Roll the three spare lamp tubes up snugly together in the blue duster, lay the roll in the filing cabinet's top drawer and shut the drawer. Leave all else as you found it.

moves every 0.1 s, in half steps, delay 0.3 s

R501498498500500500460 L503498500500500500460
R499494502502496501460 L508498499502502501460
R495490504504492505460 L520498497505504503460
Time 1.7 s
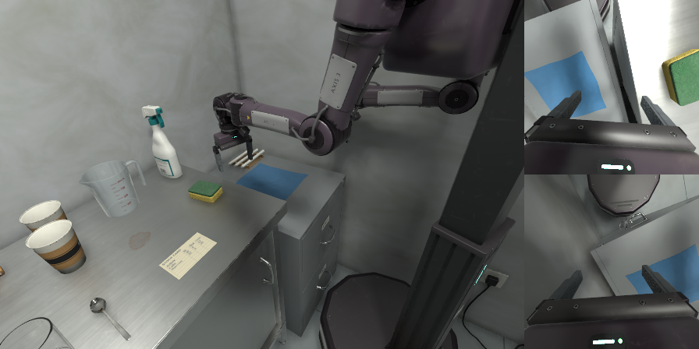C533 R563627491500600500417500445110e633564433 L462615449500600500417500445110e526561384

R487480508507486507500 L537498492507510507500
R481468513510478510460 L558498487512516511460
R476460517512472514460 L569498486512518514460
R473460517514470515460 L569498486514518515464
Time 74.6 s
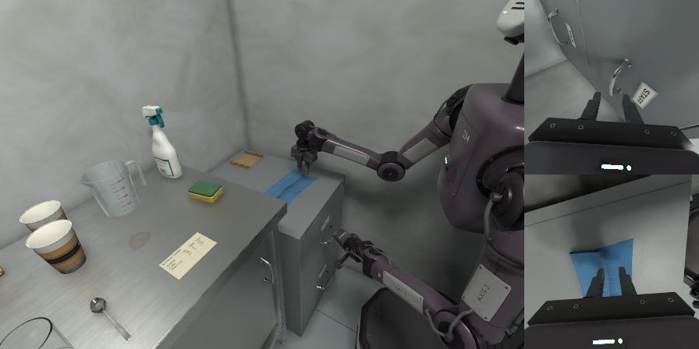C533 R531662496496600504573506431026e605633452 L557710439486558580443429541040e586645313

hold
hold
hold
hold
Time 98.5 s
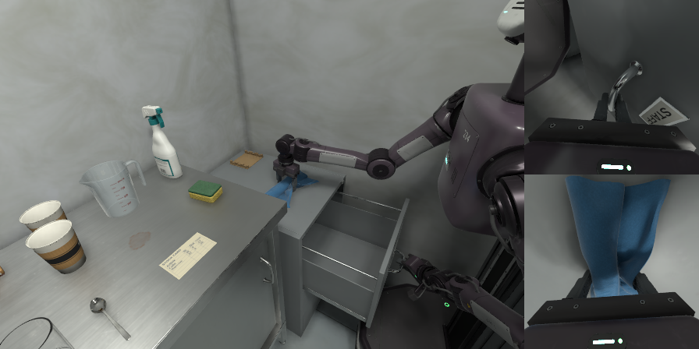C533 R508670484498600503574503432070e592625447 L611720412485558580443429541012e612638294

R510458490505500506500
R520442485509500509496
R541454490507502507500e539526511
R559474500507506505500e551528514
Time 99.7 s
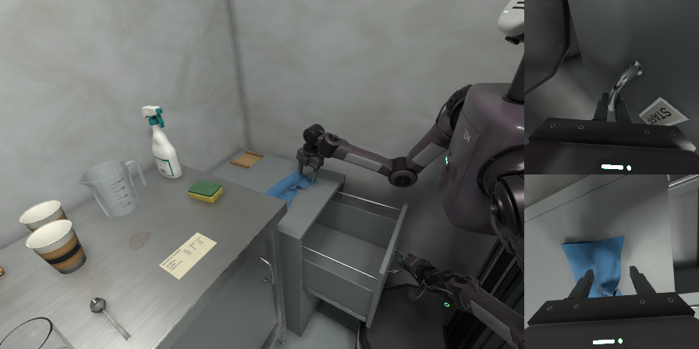C533 R534661487490599511566515427066e616638448 L611720412486558580442429541012e612638294

R501498498
R501498498500500500496
hold
R500498497500500500496
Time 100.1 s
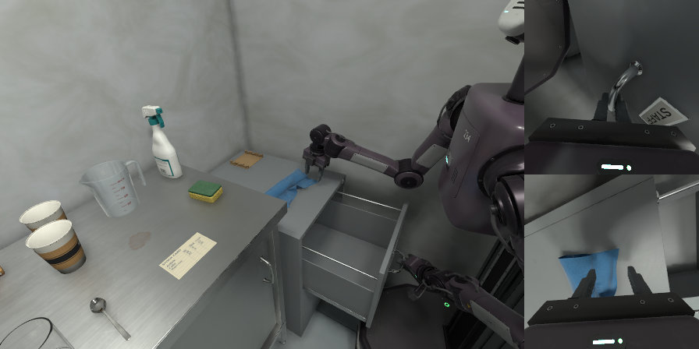C533 R538662489490599512565516425058e620640448 L611720412486558580442429541012e612638294

hold
R501498498500500500496
hold
R501498498500500500496
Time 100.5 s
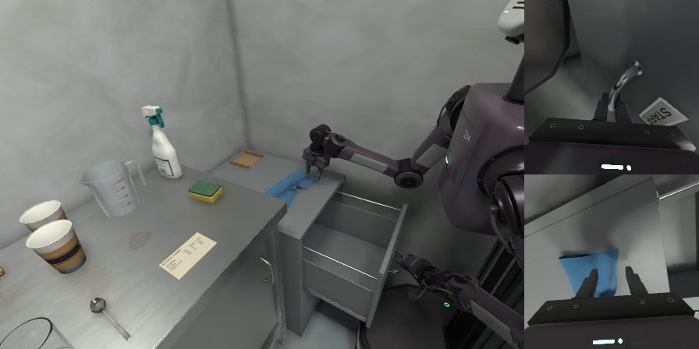C533 R538662489490599512565516425050e620640448 L611720412486558580442429541012e612638294

hold
R501498498500500500496
hold
R501498498500500500496
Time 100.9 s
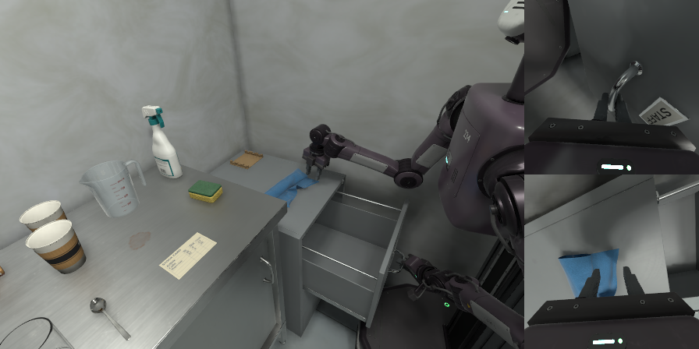C533 R538662489490599512565516425042e620640448 L611720412486558580442429541012e612638294

hold
R501498498502500501496
hold
R501500498500502500496
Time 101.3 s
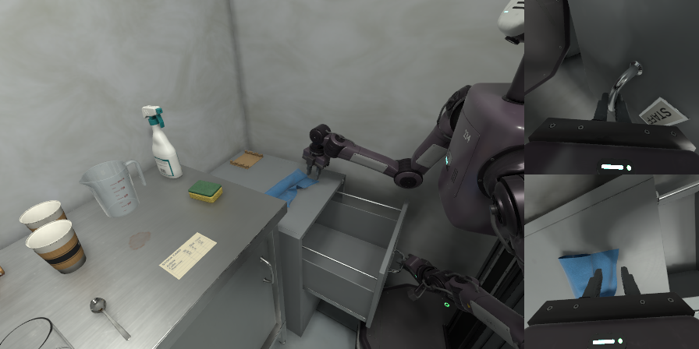C533 R538662489490599512565515425034e620640448 L611720412486558580442429541012e612638294

R503504500497504498500
R504512501493510495500
R508522506490518493500
R510528507489520492500
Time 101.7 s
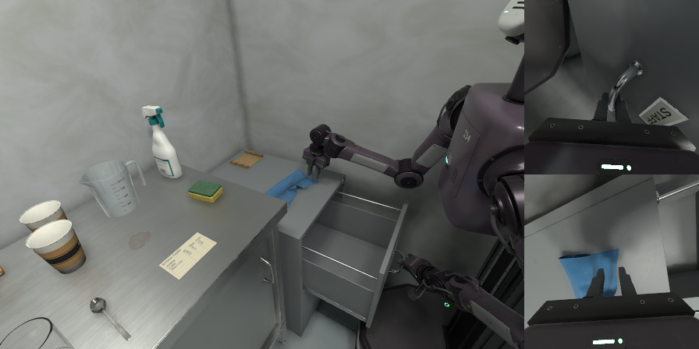C533 R538662489490599512564516425026e620640448 L611720412486558580442429541012e612638294

R507530505492514494500
R504526501495508497500
R503518500
R501510498498502499494
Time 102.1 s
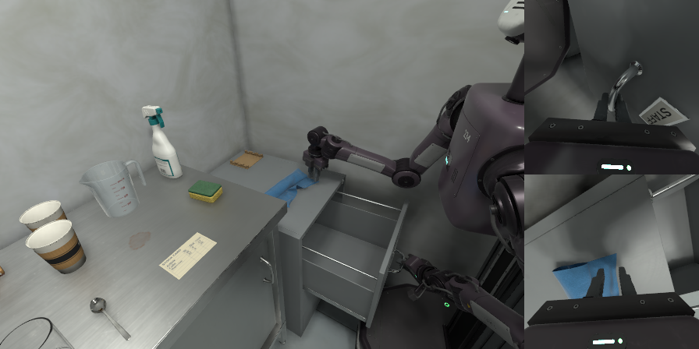C533 R540667490496600506556507417026e618639448 L611720412486558580443429541012e612638294

R501506498
R500504497
hold
R501502498500498500494
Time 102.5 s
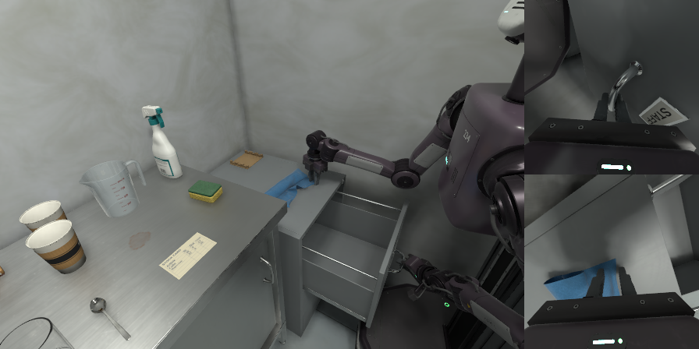C533 R540672491498600503552504415026e617639447 L611720412486558580443429541012e612638294

hold
R501502498500500500495
hold
R502502497500500500497
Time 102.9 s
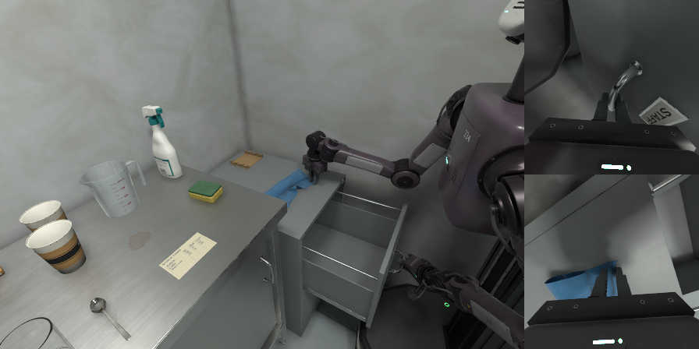C533 R540672491498600503553504415015e617639447 L611720412486558580443429541012e612638294

hold
R502502497500500500497
hold
hold
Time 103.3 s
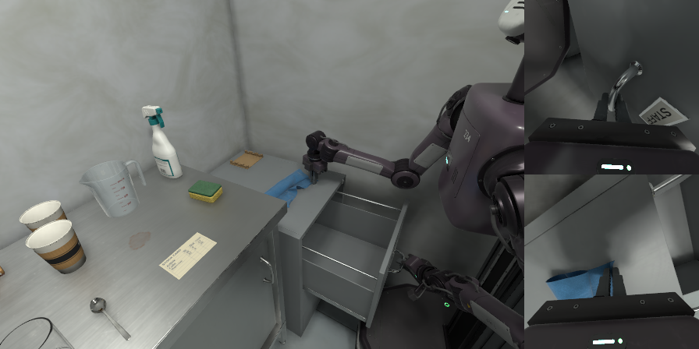C533 R540672491497600503553504415004e617639447 L611720412486558580443429541012e612638294

R500492500
R498480503498498499500
R489460509500494500504
R482448514500492500500
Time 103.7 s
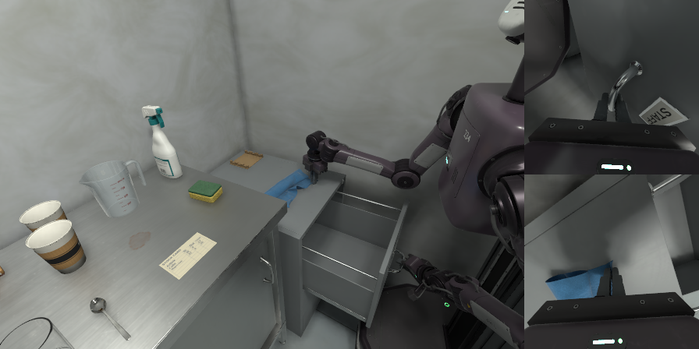C533 R540672490497600503552504415002e617639447 L611720412486558580443429541012e612638294

R474448523498488499500
R466454530498486499500
R464464533500488500500
R463478535500488500500
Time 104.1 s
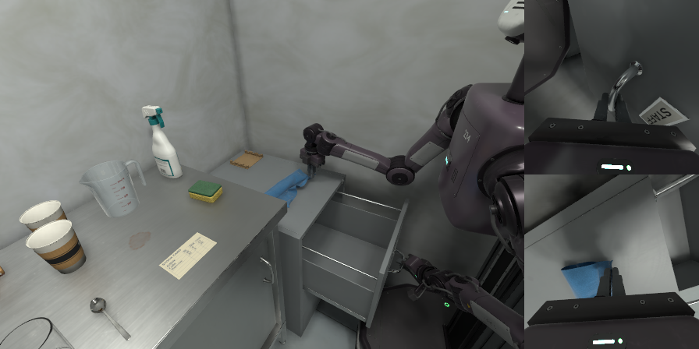C533 R537663493498600503556504418002e613637450 L611720412486558580443429541012e612638294

R461492534500488500500
R461504534500490500500
R463514535502492501500
R465518532502492501500
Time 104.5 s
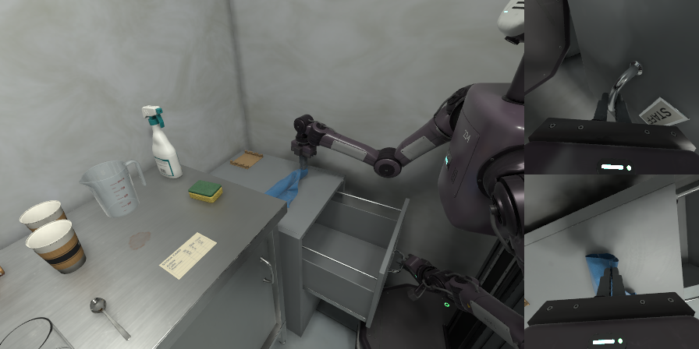C533 R528657501499600501565502424002e603630455 L611720412486558580443429541012e612638294

R473524525502492501500
R481526516
R489522509500496500500
R495514504
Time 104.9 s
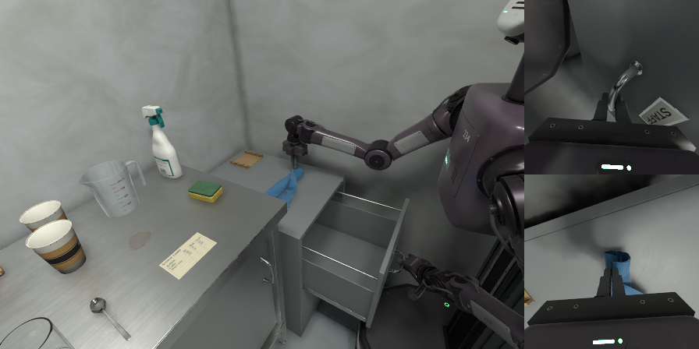C533 R520661509499600501569502428002e595622457 L611720412486558581443429541012e612638294

R499506502
hold
hold
hold
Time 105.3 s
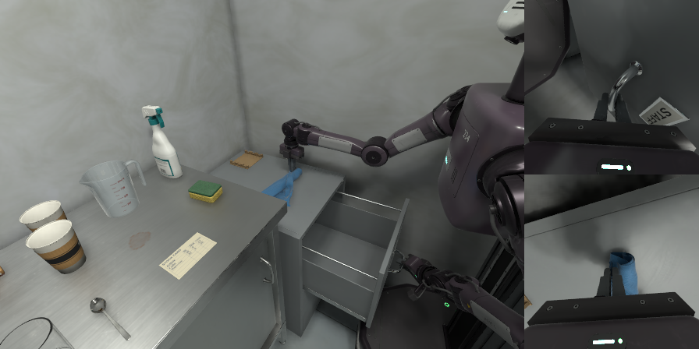C533 R518666511499600501571502430002e592619458 L611720412486558581443429541012e612638294

hold
hold
hold
R501498498500500500516
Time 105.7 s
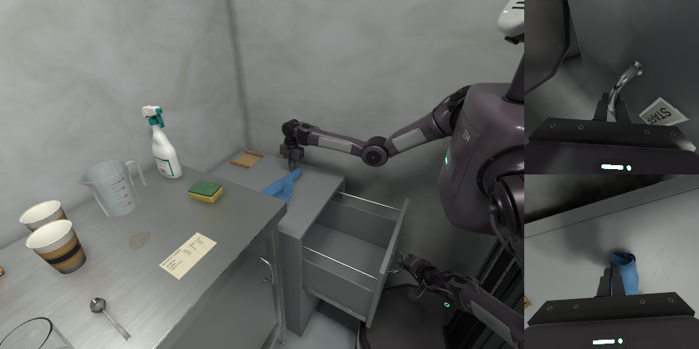C533 R518666511499600501571502430002e592619458 L611720412486558581443429541012e612638294

R500498500
R496498502502500501500
R496498502
R495498504503500502500
R494498505503500502500
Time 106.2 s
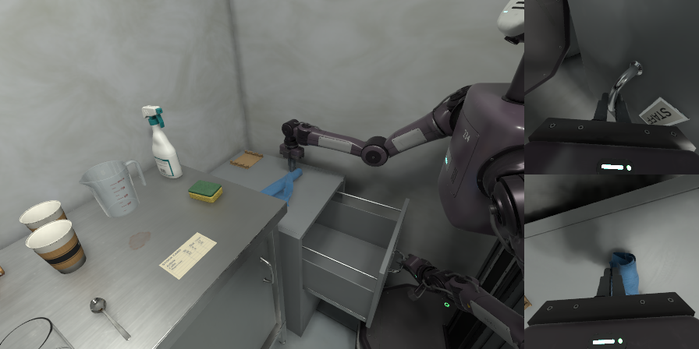C533 R518666511499600501571502430002e592619459 L611720412486558581443429541012e612638294

R487492508505500506500
R481480509509500509508
R481462496509498509500
R483450476507496507500
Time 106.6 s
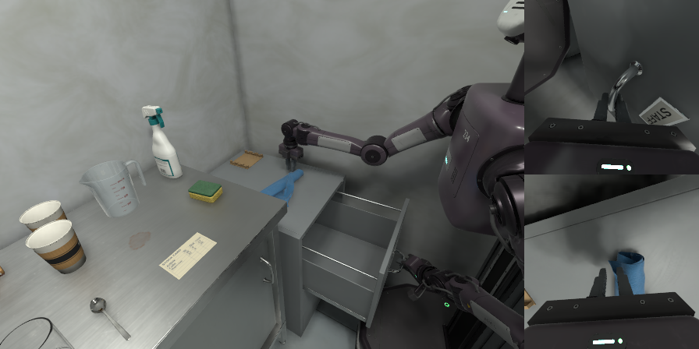C533 R516666513497600503571504430018e591618459 L611720412486558581443429541012e612638294

R486462441504490505500
R488480410500482503500
R488492393497478500500
R489496391497478500500
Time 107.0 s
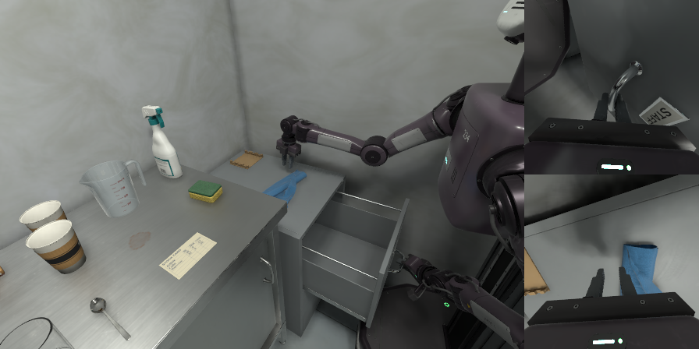C533 R511658510490599509572513432026e592620456 L611720412486558581443429541012e612638294

R490496390497478500500
R489498391497478500500
R492510394496478499500
R497524404497478498500
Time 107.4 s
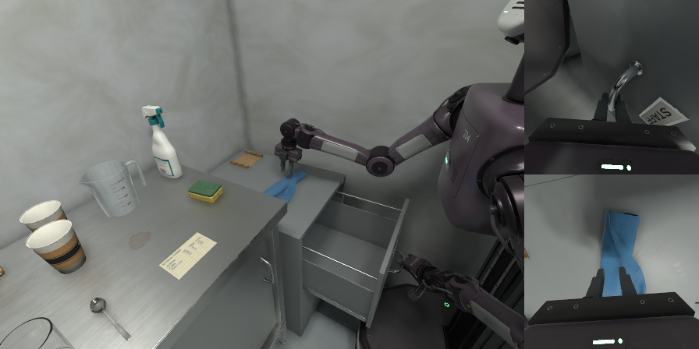C533 R509656490488599506581513443026e594626449 L611720412486558581443429541012e612638294

R499526428498482499500
R502522452498486499500
R502512477
hold
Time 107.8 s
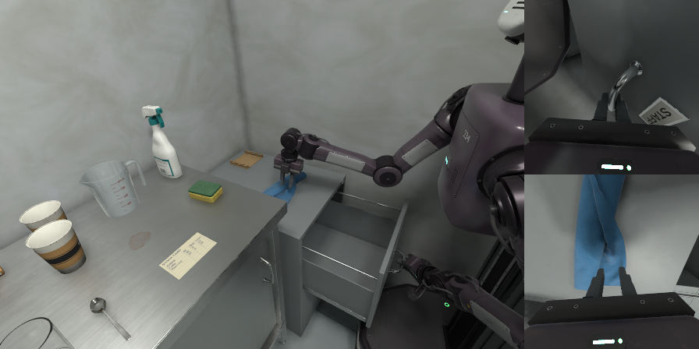C533 R507659468488599502589512457026e596630440 L611720412486558581443429541012e612638294

hold
hold
R501504498500504497500
R501512496501510496500
R500522493502520494500
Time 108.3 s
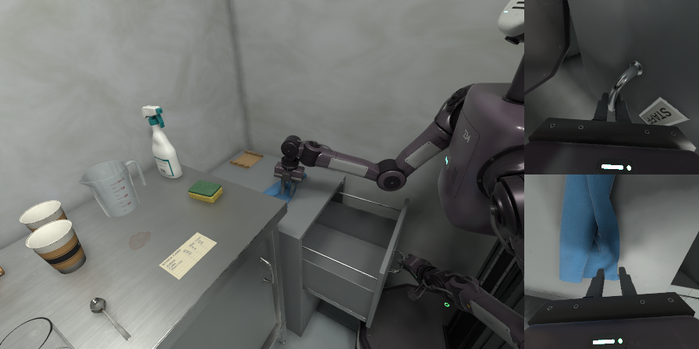C533 R507662461489599501592511462026e597632437 L611720412486558581443429541012e612638294

R499530492501524491500
R500530493500518493500
R501526496498510496500
R502520497500504497500
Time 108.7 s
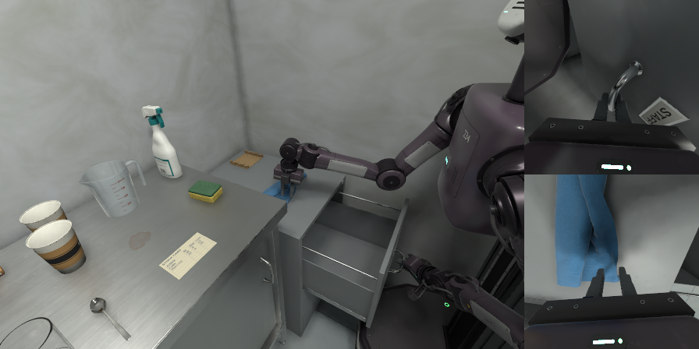C533 R507665461492600502589508455026e597631438 L611720412486558581443429541012e612638294

R501512498500500500494
R501506498500500500500
R501504498
hold
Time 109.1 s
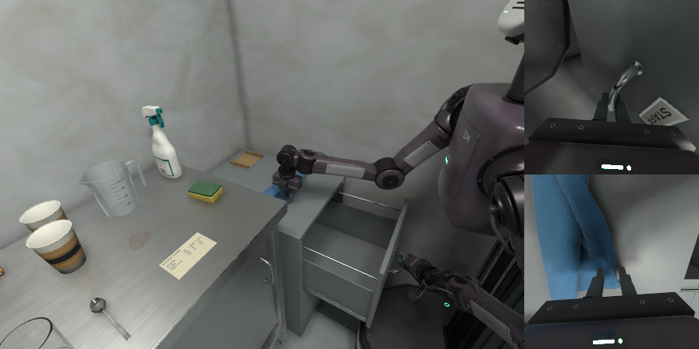C533 R507671460497600502585504447026e595630438 L611720412486558581443429541012e612638294

hold
R501502498500500500494
hold
R503502500500500500495
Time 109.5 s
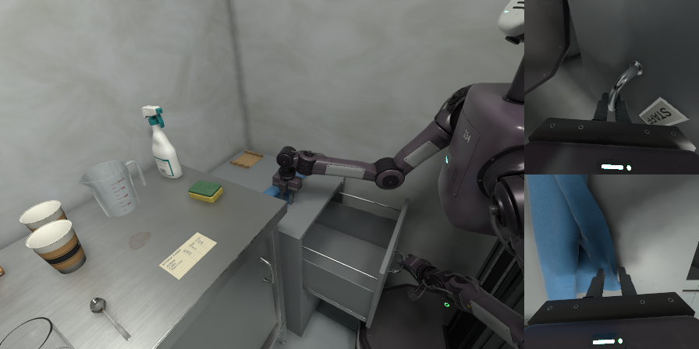C533 R507672460497600502584504447020e595630438 L611720412486558581443429541012e612638294

hold
R503502500500500500497
hold
R503502500500500500497
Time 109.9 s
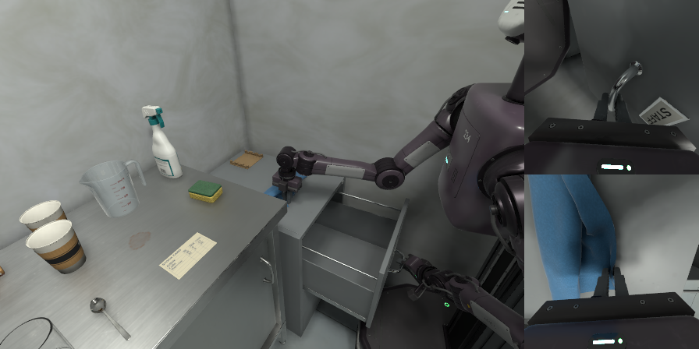C533 R507672460496600502584504447009e595630438 L611720412486558581443429541012e612638294

hold
hold
R503502500500500500504
R500496500500500500506
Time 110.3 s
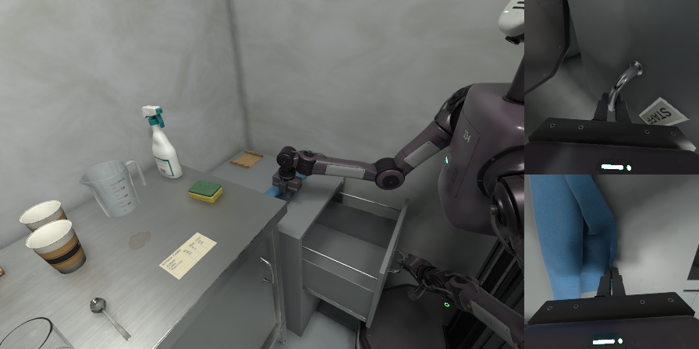C533 R507672460496600502584505447002e595631438 L611720412486558581443429541012e612638294

R499486502
R492470504499504504500
R481454509499506509500
R468450514497508510500
R457456519499510512500
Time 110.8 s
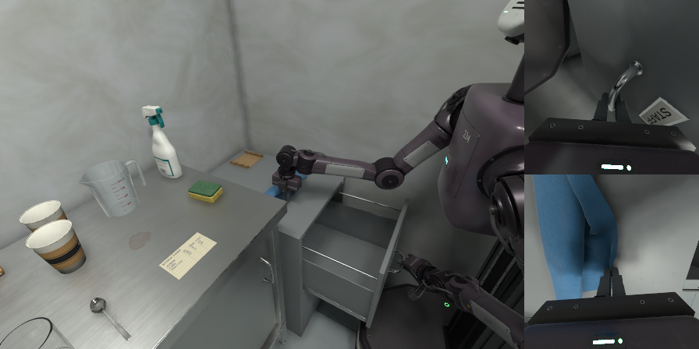C533 R506670460496600502584505446002e595630438 L611720412486558581443429541012e612638294

R452468522498512513500
R452482522498510513500
R453496521498508513500
R458510521501508513500
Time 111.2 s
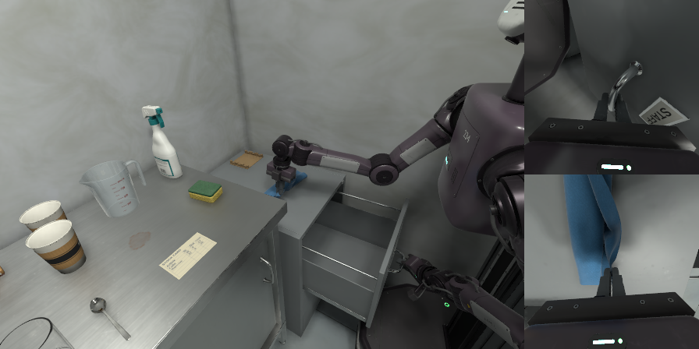C533 R498661464488599501580511441002e590626439 L611720412486558581443429541012e612638294

R460518521502508511500
R460520518500508510500
R465516514500506510500
R476512510500504507500
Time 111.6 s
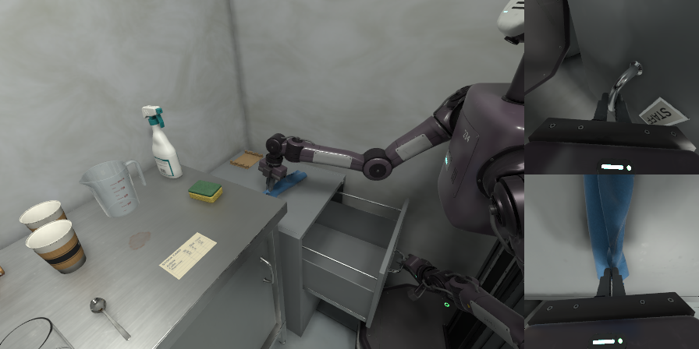C533 R488661469479598501574517435002e585620439 L611720412486558581443429541012e612638294

R488506506499504504516
R496500502500502503500
R499498502503500502500
R498498503503500502500
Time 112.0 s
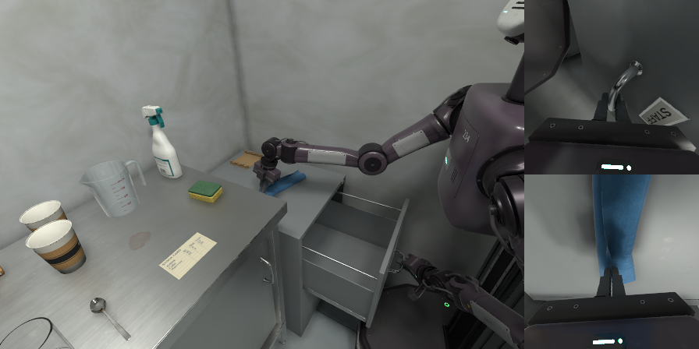C533 R481665472474596502570520432002e580615440 L611720412486557581443429540012e612638294

R495498507505500506500
R490500510507500510500
R490492510509500509500
R495474507507500505500
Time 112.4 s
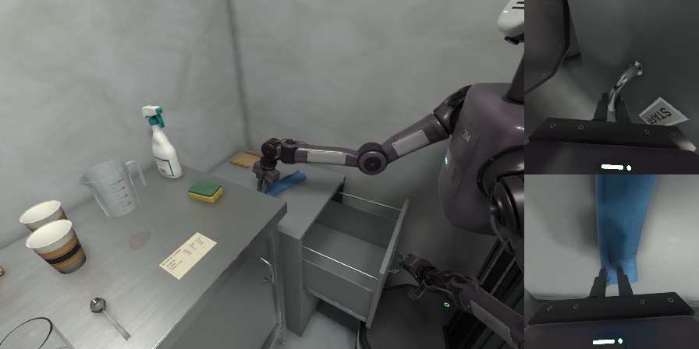C533 R480665473472596504570523432018e580615440 L611720412486557581443429540012e612638294

R499464502
R504466498
R504474498
R504488498498500499500
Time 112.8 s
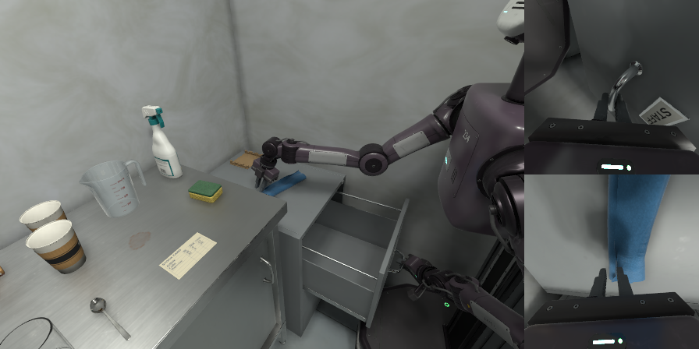C533 R478662475467594508568530433018e581616440 L611720412486557581443429541012e612638294

R501496498
hold
hold
R503494502503498507540
